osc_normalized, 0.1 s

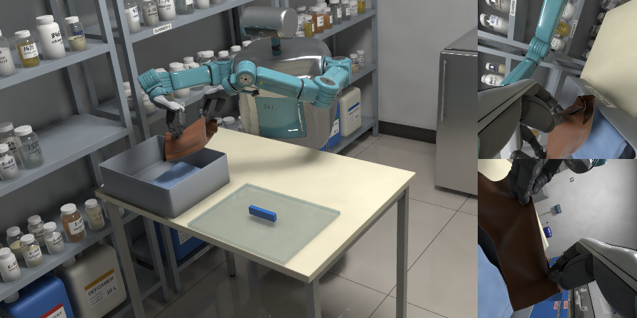R 710 -197 235, 53 9 -85, 21 95 23, 0, tips 18 45 122, 20 57 126, 5 50 123. L 567 -140 233, 42 -34 -84, 42 89 -15, 0, tips 14 -44 122, 18 -57 125, 4 -54 125. Base. Camera 2209 646 953, -83 -35 -44, -33 94 -12

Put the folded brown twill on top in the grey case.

[0.008, -0.009, -0.005, 0.000, 0.000, 0.000, 1.00, 0.000, 0.000, 0.000, 0.000, 0.000, 0.000, 0.000, 0.000, 0.000, 0.002, -0.006, 0.000, 0.000, 0.000, 0.000, 1.00, 0.000, 0.000, 0.000, 0.000, 0.000, 0.000, 0.000, 0.000, 0.000, 0.000, 0.000, 0.000]
